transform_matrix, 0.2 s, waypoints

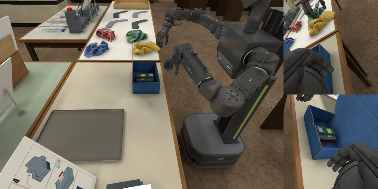R 448 -264 156, -7 5 -100, 71 71 -2, 44, tips 13 11 104, 18 68 105, 3 68 105, -11 69 102, -23 70 92. L 434 41 132, -8 -3 -100, -29 96 -1, 49, tips 12 -9 105, 17 -70 105, 3 -70 105, -11 -70 103, -23 -72 92. Base. Camera 658 838 642, -4 -76 -65, -100 5 1
right matrix: -0.704 0.706 -0.071 0.448 0.705 0.708 0.048 -0.264 0.085 -0.016 -0.996 0.156; gripper: 0.044; thumb: 0.013 0.011 0.104; index: 0.018 0.068 0.105; middle: 0.003 0.068 0.105; ring: -0.011 0.069 0.102; little: -0.023 0.070 0.092
left matrix: -0.953 -0.290 -0.083 0.434 -0.288 0.957 -0.035 0.041 0.090 -0.009 -0.996 0.132; gripper: 0.049; thumb: 0.012 -0.009 0.105; index: 0.017 -0.070 0.105; middle: 0.003 -0.070 0.105; ring: -0.011 -0.070 0.103; little: -0.023 -0.072 0.092
base: 0.000 0.000 0.000

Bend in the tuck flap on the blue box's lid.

right matrix: -0.704 0.706 -0.069 0.458 0.705 0.708 0.050 -0.251 0.084 -0.013 -0.996 0.175; gripper: 0.042; thumb: 0.013 0.013 0.104; index: 0.018 0.066 0.105; ring: -0.011 0.067 0.102; little: -0.023 0.068 0.092
left matrix: -0.953 -0.294 -0.080 0.453 -0.292 0.956 -0.034 0.046 0.086 -0.009 -0.996 0.131; gripper: 0.047; thumb: 0.012 -0.010 0.105; index: 0.017 -0.069 0.105; middle: 0.003 -0.068 0.105; ring: -0.011 -0.068 0.103
base: -0.001 -0.001 0.001
